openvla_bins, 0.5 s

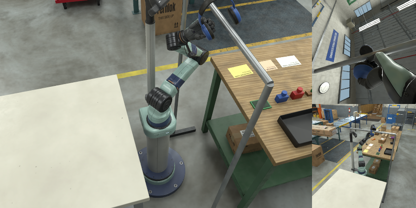R 230 -312 1208, 22 30 -93, 78 -63 -2, 28, tips 14 21 124, 22 64 125, 4 65 125, -12 67 122, -28 62 109. Camera 2244, 0 -64 -77

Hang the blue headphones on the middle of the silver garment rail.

124 127 151 114 88 161 35 128 128 128 128 128 128 128 128 128 129 127 128 128 128 128
